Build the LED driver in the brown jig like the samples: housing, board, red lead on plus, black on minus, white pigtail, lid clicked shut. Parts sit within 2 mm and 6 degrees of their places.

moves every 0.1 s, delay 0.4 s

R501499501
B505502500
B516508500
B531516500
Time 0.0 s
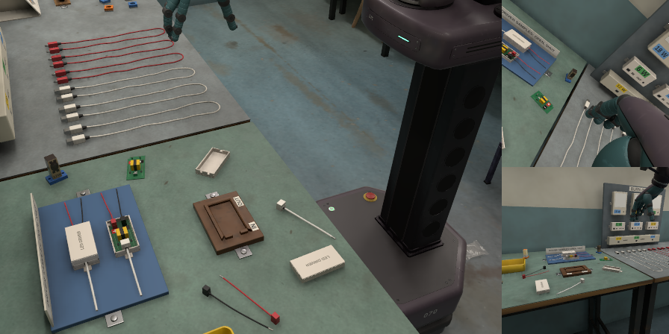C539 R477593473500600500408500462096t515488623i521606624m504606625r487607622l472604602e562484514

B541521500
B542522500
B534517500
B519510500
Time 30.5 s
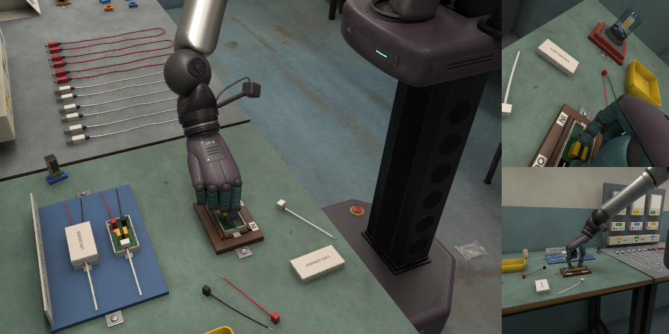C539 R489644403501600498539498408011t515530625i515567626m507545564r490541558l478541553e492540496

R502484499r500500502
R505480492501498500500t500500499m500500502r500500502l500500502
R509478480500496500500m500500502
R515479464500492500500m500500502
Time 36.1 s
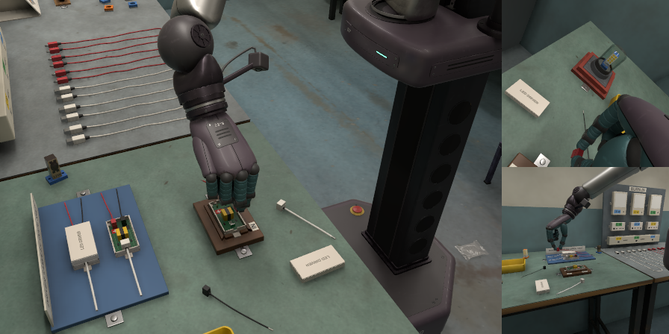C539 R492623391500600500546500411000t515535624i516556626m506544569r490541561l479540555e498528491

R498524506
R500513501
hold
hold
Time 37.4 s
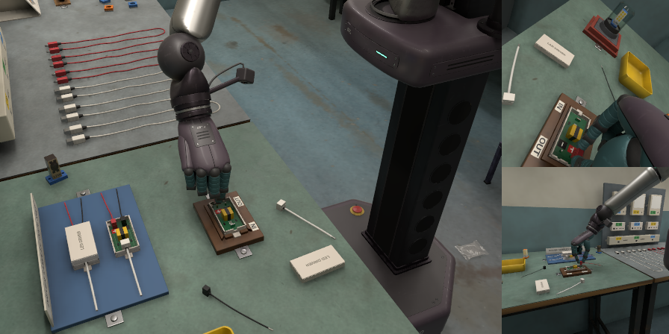C539 R485641408500600500535500406000t515535624i516556626m506544569r490541561l479540555e494536500

hold
R500500501
hold
hold
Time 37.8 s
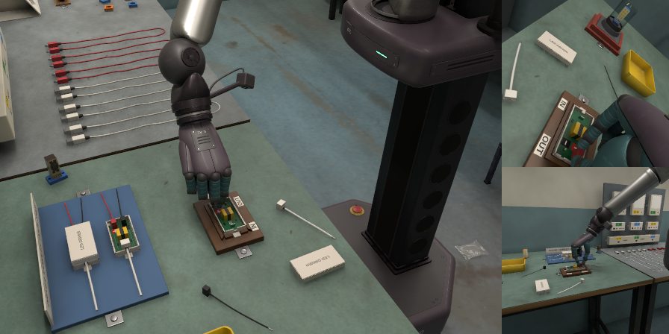C539 R485643408500600500535500406000t515535624i516556626m506544569r490541561l479540555e494537499

Rt500505499i500496499
Rt500501500i500500499m500500502r500500502l500500501
Rt500497500i500504500l500500502
Rt500496500i499505500m500500502r500501503l500500503
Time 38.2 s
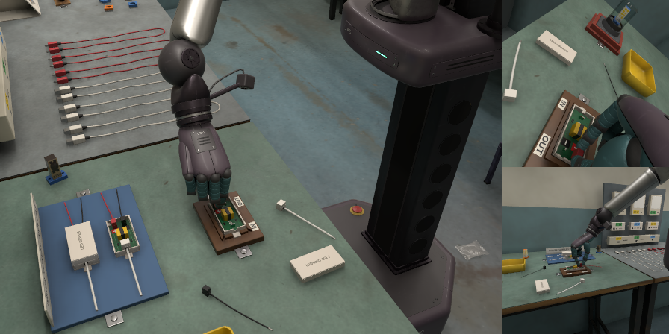C539 R485643408500600500535500406000t515535624i516556626m506544569r490541561l479540555e494537499

Rt500496500i499506500m500500502r500500502l500500502
Rt500498500i499503500m500500502r500500502
Rm500500502l500499501
Rm500500502r500499501
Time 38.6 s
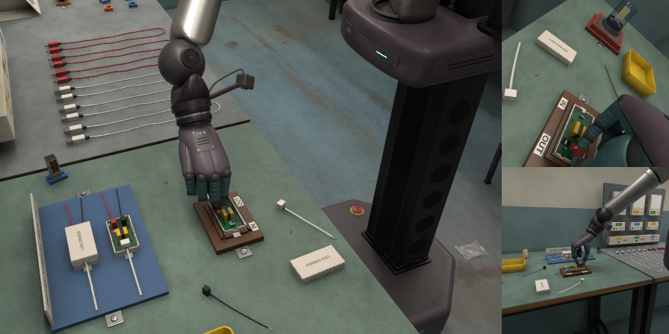C539 R484643408500600500535500406003t515534624i516558625m506544571r490541563l478540557e494537499

R501496501r500499501
R501491501m500499501l501500501
R501489501499500500500
hold
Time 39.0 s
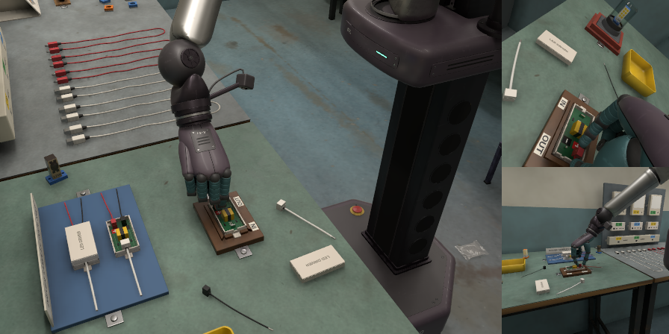C539 R484643408500600500535500406007t515531624i515562625m506544573r490541565l478540559e494537499

hold
hold
hold
R497498505506500502500
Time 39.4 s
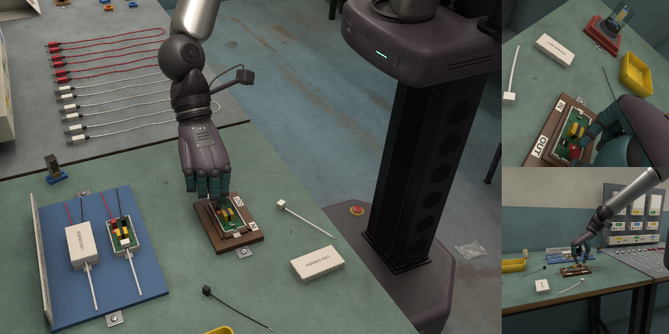C539 R485640408500600500535500406007t515531624i515562625m506543574r490540566l479539560e494536500

R494497510510500503500
R494498509510500504500
R497502506
R500505501
R501508500
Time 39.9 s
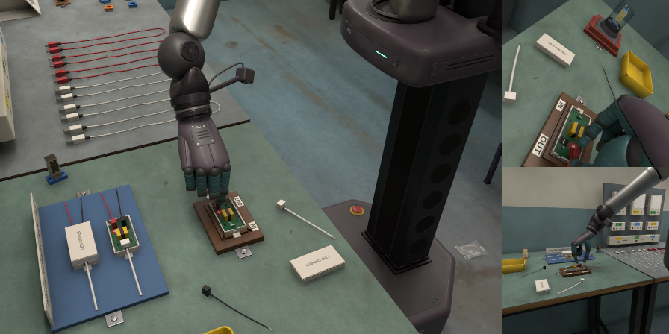C539 R483640410498600505535505406007t515531624i515562625m506543574r490540566l479539560e495533498

R501509500
R501511501
R500511502i499504501
Ri499506502
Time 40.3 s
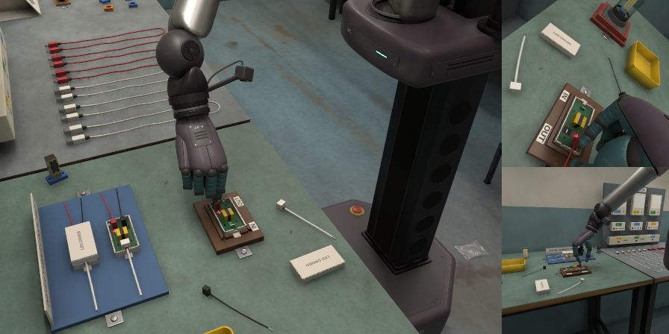C539 R483640411496599510534510407006t515531624i515561625m506543574r490540566l479539560e496531495

Ri498509503
Ri498511503
Ri498512503
Ri498513504
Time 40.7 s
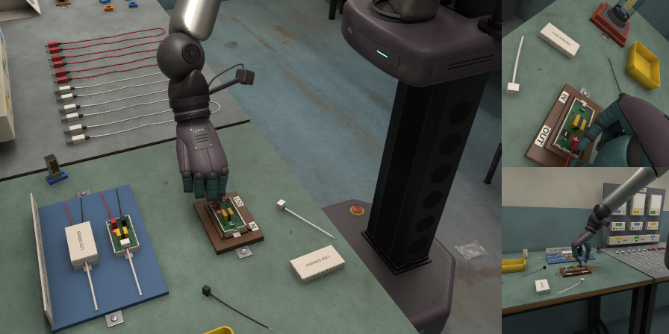C539 R483641410496600509534509407003t515531624i516556623m506543574r490540566l479539560e496532494

R501510502i498514504
R502511501i497515504
Ri497516504
Ri497518504
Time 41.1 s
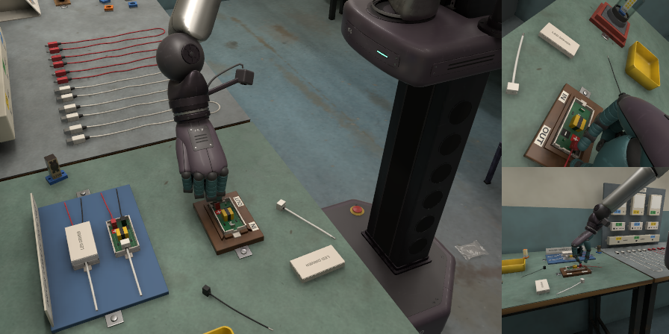C539 R483641410496600509534509407004t515531624i516557623m506543574r490540566l479539560e496532494

Ri497520504
Ri497522504
Ri496523504
Ri496524504
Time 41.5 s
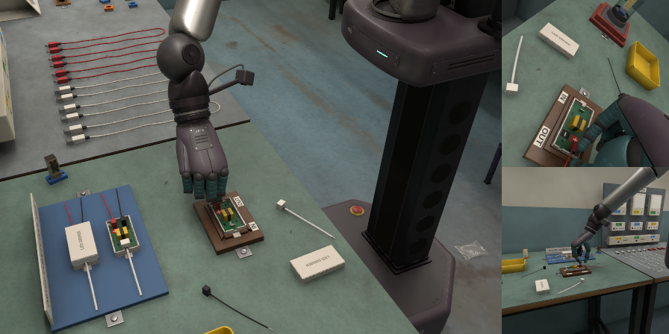C539 R483641410496600509534509407003t515531624i516555623m506543574r490540566l479539560e496532494

R501512501i496524504
R502512500i496525504
R502513500
R502513500i496526504
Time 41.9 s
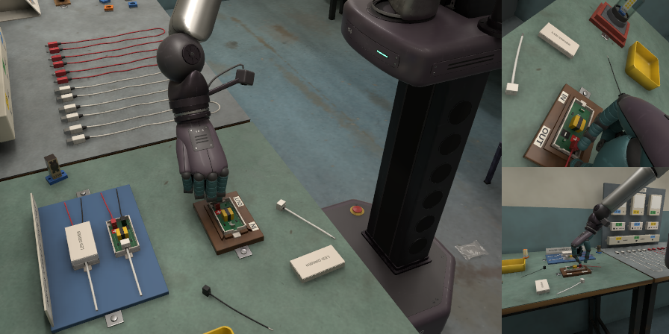C539 R483641410496600509534509407004t515531624i516557624m506543574r490540566l479539560e496532494

Ri496528504
hold
Ri496529504
R502512502t500499500i496532503
R501506502497500498500i495533503
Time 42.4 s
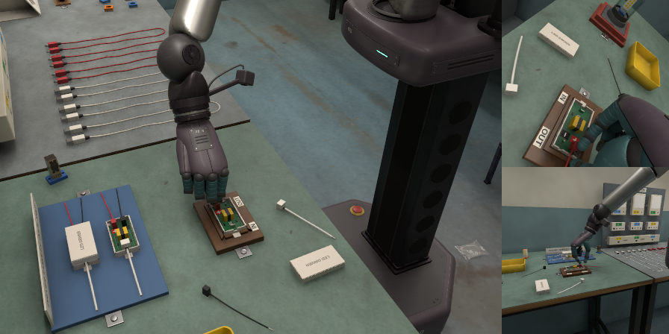C539 R483641409496600509534509407003t515531624i516556624m506543574r490540566l479539560e495532494

R500497502492500496500i495534503
R500489499491499496500t500499500
R501483494494498498500i498517500
R501478483497494500500i502483499
R502480470499488500500i503477499
R501486451500481500500i502481499
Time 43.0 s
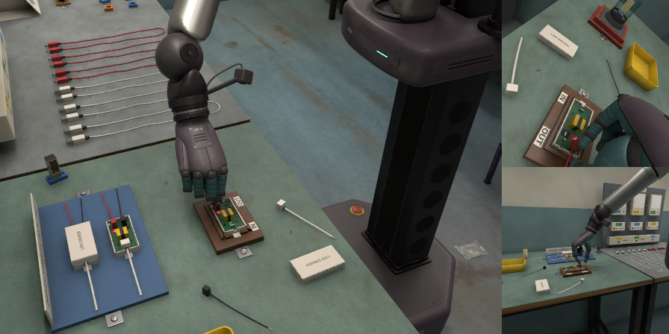C539 R483641410499600504535504406017t515530624i513580627m506543574r490540566l479539560e494536499

R500492438500475500500i501490499
R500497429500472500500
R501501427500471500500
R501508434500474500500
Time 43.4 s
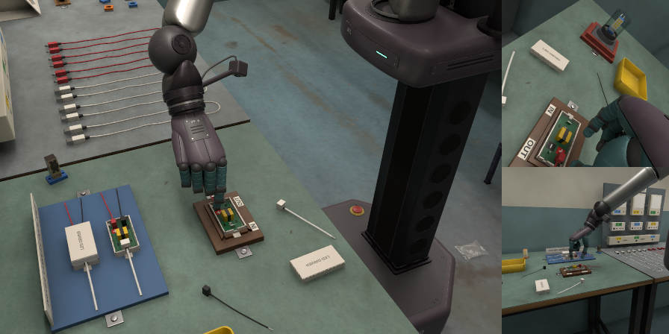C539 R483634402500600500543500410012t515530624i514570626m506543574r490540566l479539560e494537494

R501514444500478501500
R500518464500485501500
R500519481499491501500
R499514494
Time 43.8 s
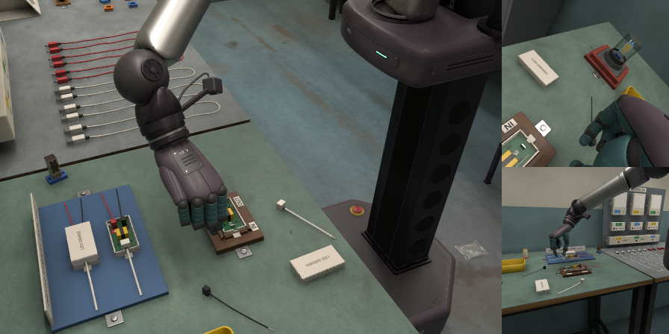C539 R482633381501600500567500426009t515530624i515564626m506543574r490540566l479539560e493547474

hold
R500502501
hold
hold
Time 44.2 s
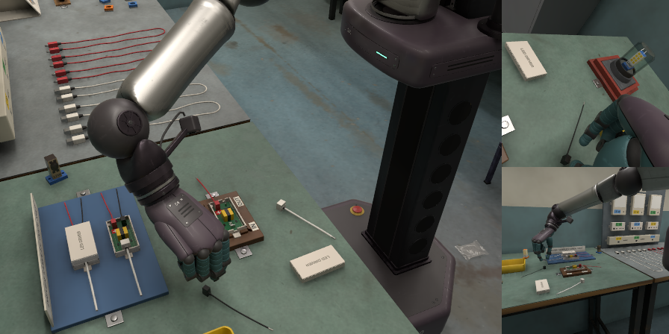C539 R483640365500600500582500442009t515530624i515564626m506543574r490540566l479539560e501563451

R500507501
R500514501
R501519501
R501517501
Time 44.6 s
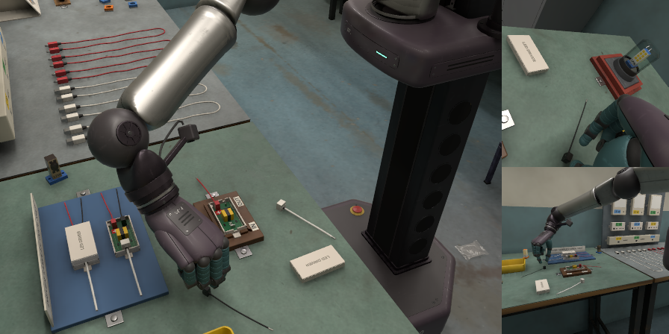C539 R483641365500600500582500443009t515530624i515564626m506543574r490540566l479539560e501564451

R501510502
R501504502
hold
hold
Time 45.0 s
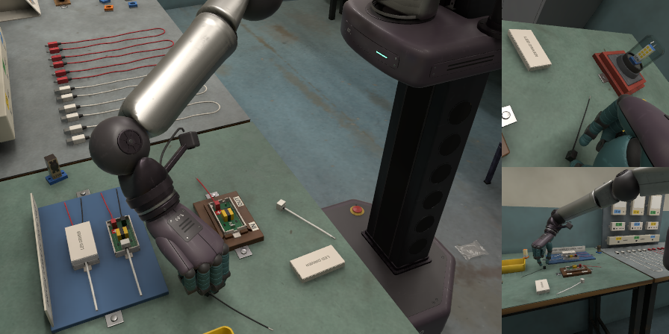C539 R483646365500600500582500443009t515530624i515564626m506543574r490540566l479539560e502568450

Rt500504500i501494500
hold
Ri501494500
Rt500504500i500494500
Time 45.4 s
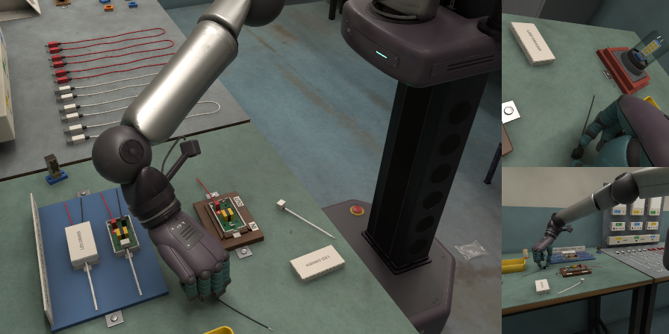C539 R483648365500600500582500443009t515530624i515564626m506543574r490540566l479539560e502568450

Rt500504500i500494500
Rt500502500i501493499
Rt500503499
Rt500506498i501492497m500500498r500500498l500500498
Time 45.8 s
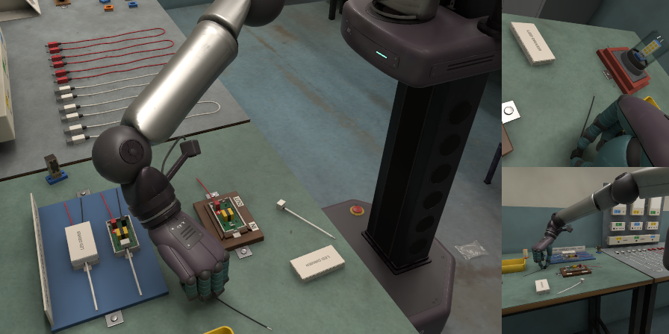C539 R483648365500600500582500443002t515533624i516558626m506543574r490540566l479539560e502568450

Ri501493498m500500497r500500497
R500498501m500500497l500500497
R500495501m500500497r500500497
R500487501
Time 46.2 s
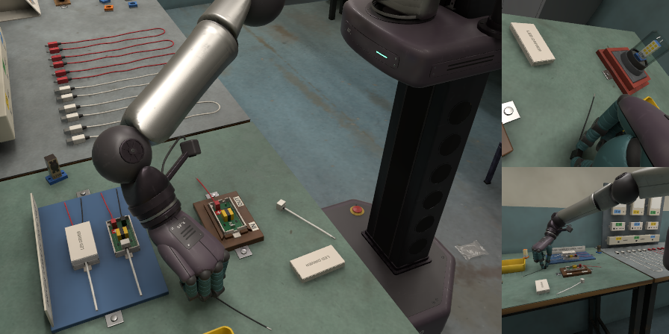C539 R483648365500600500582500443001t515533625i516555626m506543574r490540566l479539560e502568450

R501478501t501506499m500501498r500501498l500501498
R501465502500501500500
R501453503500504500500
R501438506500511500500
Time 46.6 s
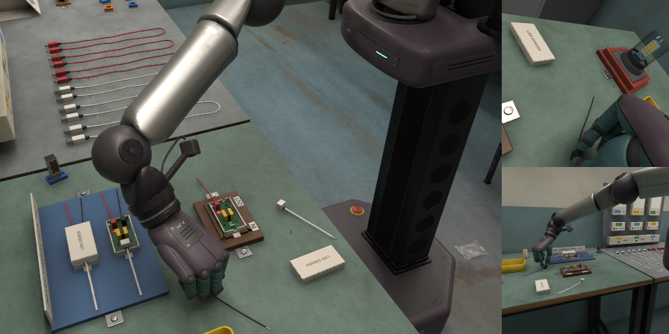C539 R482647365500600500582500443000t514534624i516555626m506543570r490540562l479539557e502568450

R501429509500520500500e490443537
R502430515500533500500
R503440520500545499500
R504454524500552499500
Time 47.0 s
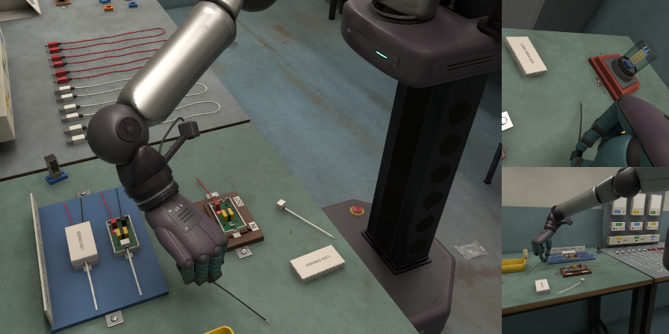C539 R482635365500600500580500440001t514534625i516555626m506544569r490541561l478540555e500557454

R505466525500554499500
R505476524500555500500
R505482523500555500500
R504487522500553500500
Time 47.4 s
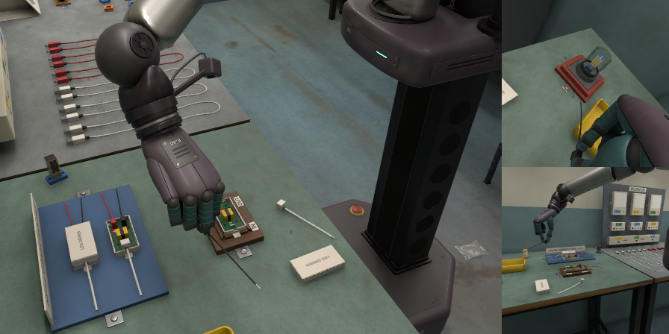C539 R483612370500600500550500413001t514534625i516555626m506544569r490541561l478540555e499531472

R503490522500550500500
R502492521500548500500
R502492520500546501500e577470457
R503493519500545501500e574482457
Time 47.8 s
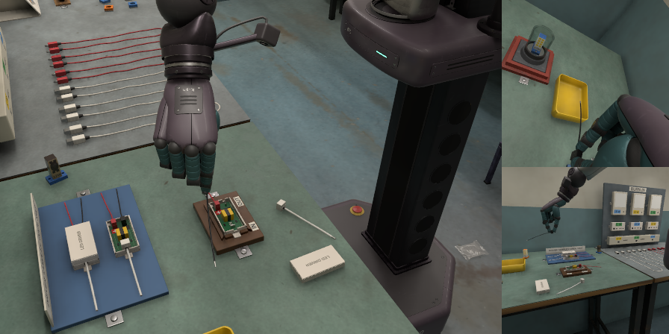C539 R484604378500600501487501401001t514534625i516555626m506544569r490541561l478540555e517505475

R503495519500545501500e567492459
R503498519500547501500e563501459
R502500520501550501500
R503502522501553501500
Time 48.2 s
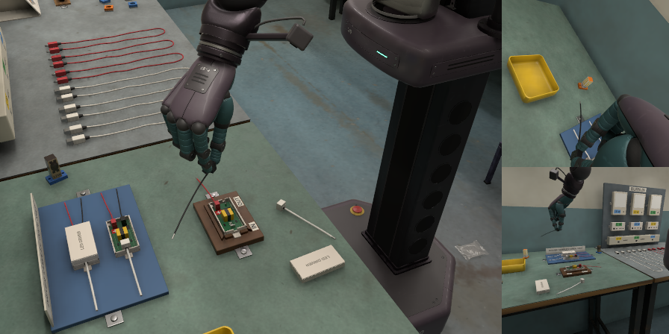C539 R485602385501600500435501424001t514534625i516555626m506544569r490541561l478540555e543493462

R503504522502554501500
R504507523502555501500
R504512523502555501500
R504516523502555501500
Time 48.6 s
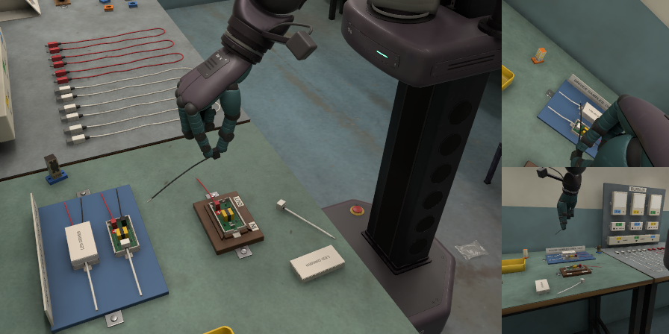C539 R486601391502600499407501463001t514534625i516555626m506544569r490541561l478540555e558493452

R505523523502555500500
R505530523502554500500
R504545522501551499500
R504559519501545499500
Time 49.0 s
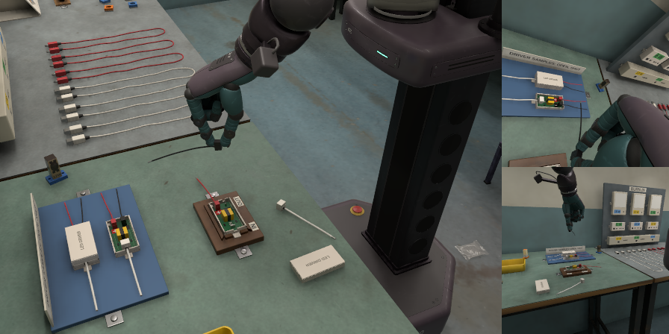C539 R487604400500600499406501535001t514534625i516555626m506544569r490541561l478540555e570502437

R503565514500532499500
R503562509500518500500
R502548505500507500500
R501535503
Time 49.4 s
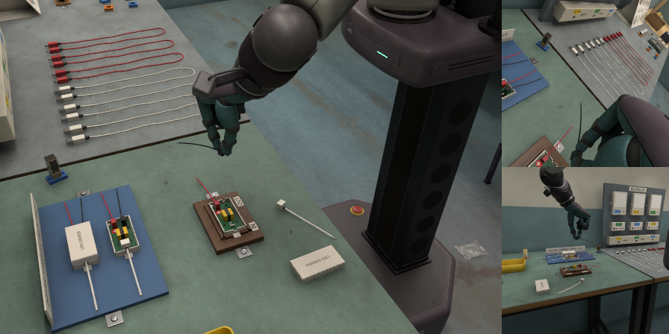C539 R488616407500600500445500584001t514534625i516555626m506544569r490541561l478540555e565516425

R500519501
R501509501
hold
hold
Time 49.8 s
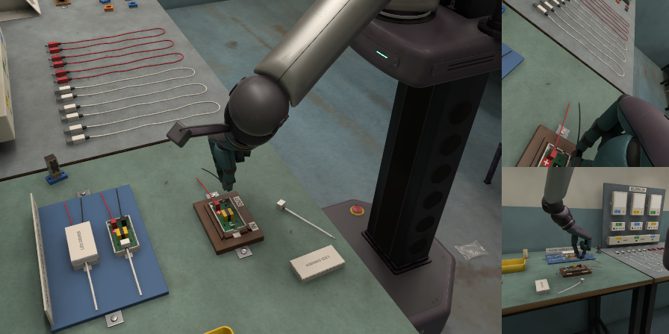C539 R488634410500600500465500594001t514534625i516555626m506544569r490541561l478540555e560527419

hold
hold
R500501502500501500500
R499503503500502500500
